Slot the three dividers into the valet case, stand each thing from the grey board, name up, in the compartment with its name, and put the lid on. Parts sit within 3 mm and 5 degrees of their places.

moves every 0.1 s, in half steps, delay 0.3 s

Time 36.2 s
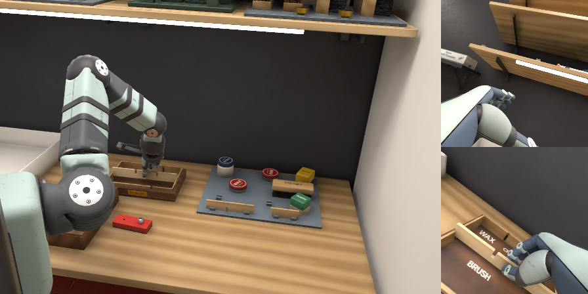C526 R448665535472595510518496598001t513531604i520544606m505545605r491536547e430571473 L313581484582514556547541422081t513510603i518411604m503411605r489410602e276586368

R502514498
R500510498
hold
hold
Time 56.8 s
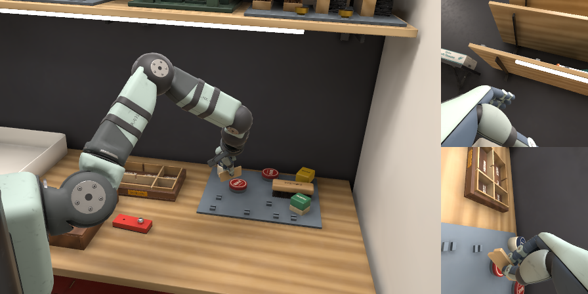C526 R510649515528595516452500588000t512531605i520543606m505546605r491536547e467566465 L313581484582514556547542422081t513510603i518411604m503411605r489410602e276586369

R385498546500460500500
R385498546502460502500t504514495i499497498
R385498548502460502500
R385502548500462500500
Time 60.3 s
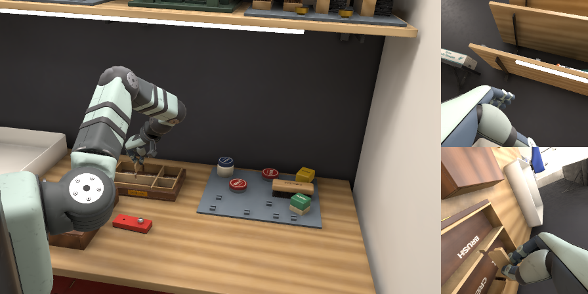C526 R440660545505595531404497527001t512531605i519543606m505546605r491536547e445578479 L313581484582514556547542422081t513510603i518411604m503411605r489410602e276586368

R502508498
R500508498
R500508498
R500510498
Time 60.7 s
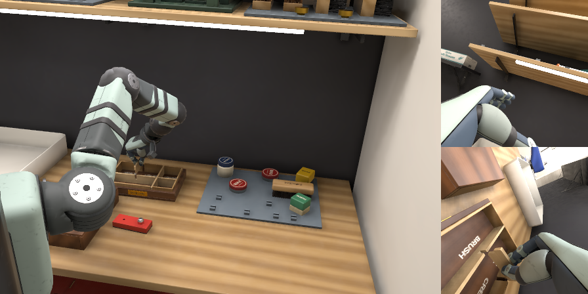C526 R440662545505595530404496528001t512531605i519543606m505546605r491536547e445578479 L313581484582514556547542422081t513510603i518411604m503411605r489410602e276586368

R500512498
R502508500
R502502504
hold
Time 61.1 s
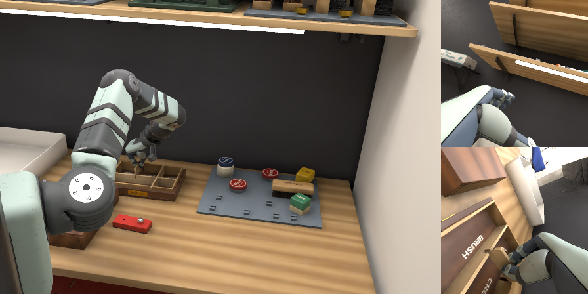C526 R440664545505595530404496528001t512531605i519543606m505546605r491536547e445579480 L313581484582514556547542422081t513510603i518411604m503411605r489410602e276586368

hold
hold
R500504498
R500510496
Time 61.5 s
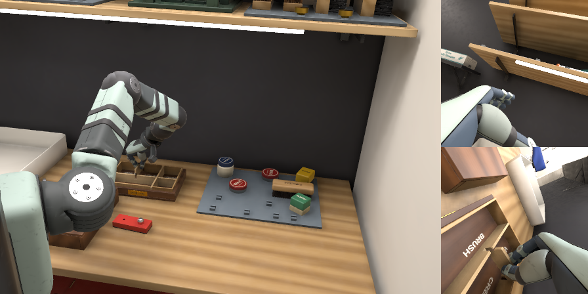C526 R440665546505595530404496528001t513531605i519543606m505546605r491536547e446581481 L313581484582514556547542422081t513510603i518411604m503411605r489410602e276586368

R500514496
R500514498
R500512498
R500510496
R500508496
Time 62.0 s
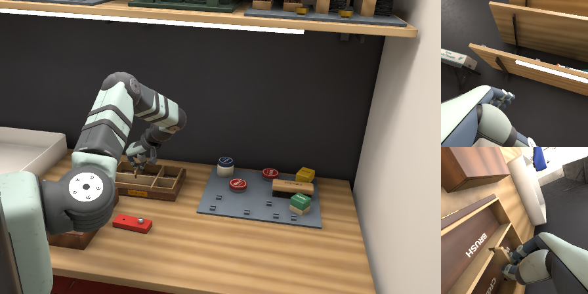C526 R440667545505595530404496528001t513531605i519544606m505546605r491536547e446582481 L313581484582514556547542422081t513510603i518411604m503411605r489410602e276586368

R500506498
hold
hold
hold
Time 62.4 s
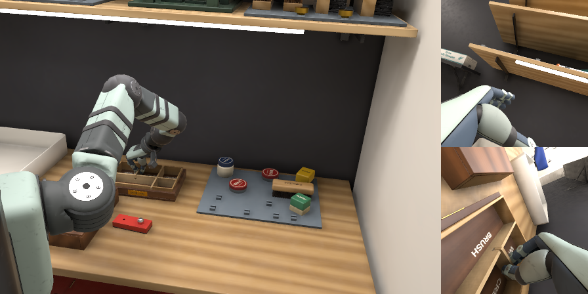C526 R440670545505595530404496528001t513531605i519544606m505546605r491536547e446583482 L313581484582514556547542422081t513510603i518411604m503411605r489410602e276586368

Rt502507498i500498499m500498499
R500498498t500501500i500501500m500499500
Rt500499500m500501500
hold
Rt501500500i500502501m500502500
Rt501500500i500503501m500502500
Rt501496499i500508501m500505500
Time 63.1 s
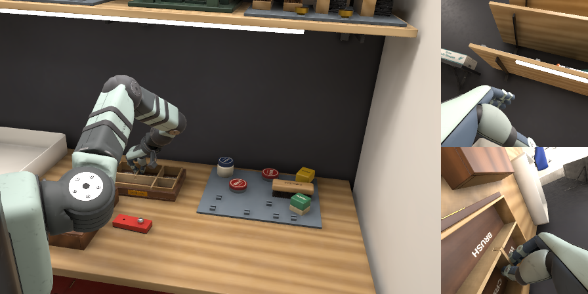C526 R440670545505595530404496528003t512530605i519543606m505546605r491536547e446583482 L313581484582514556547542422081t513510603i518411604m503411605r489410602e276586368

Rt500494499i500513499m500507500r500499504
Rt500495499i500509499m500505500
Rt500499500i501505498m500502500r500499505
Rt500501500i501501499r500499504
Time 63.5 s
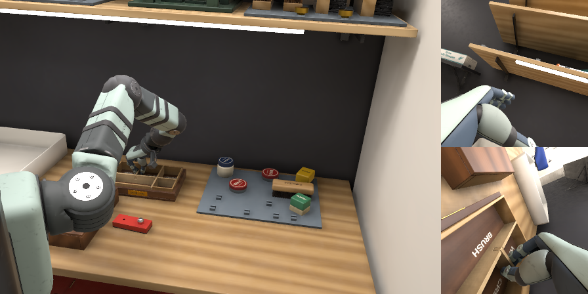C526 R440670545505595530404496528006t513528605i519546607m505549605r491536547e446583482 L313581484582514556547542422081t513510603i518411604m503411605r489410602e276586368

Rr500499504
hold
hold
R500496498
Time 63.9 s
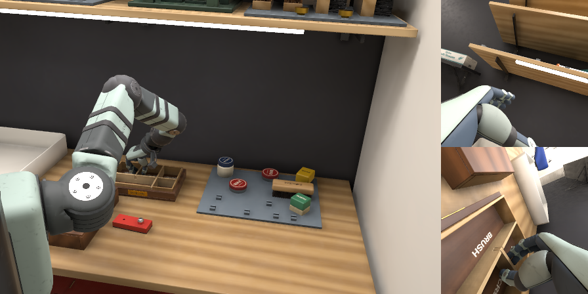C526 R440670545505595530404496528017t513524604i520554605m505553605r491534553e446583482 L313581484582514556547542422081t513510603i518411604m503411605r489410602e276586368

R500486498
R500474498
R500458498
R500444498
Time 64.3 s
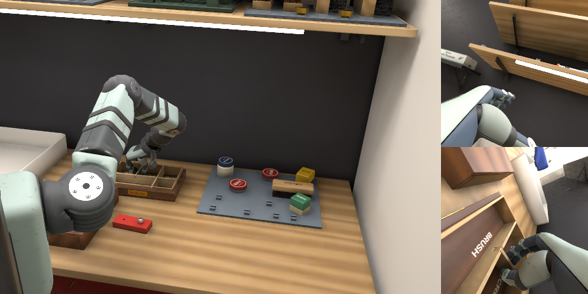C526 R440669545505595530404496528016t513525604i520554605m505553605r491534555e446583482 L313581484582514556547542422081t513510603i518411604m503411605r489410602e276586368

R500448498
R502462498
R502480498
hold
